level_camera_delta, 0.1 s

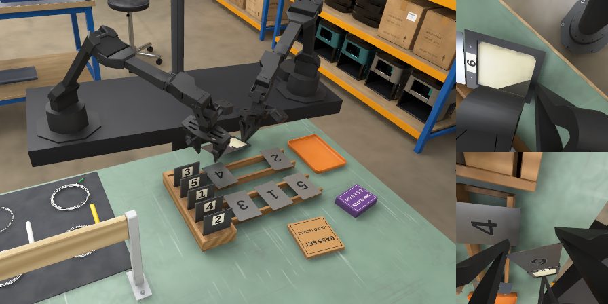R -5 729 930, 12 98 16, -81 0 59, 63. L 117 770 1075, -22 92 -31, 56 38 74, 7. Camera 785, 5 61 79, 100 -8 0

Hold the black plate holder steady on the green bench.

R503502504500501500493 L500500500500500500493
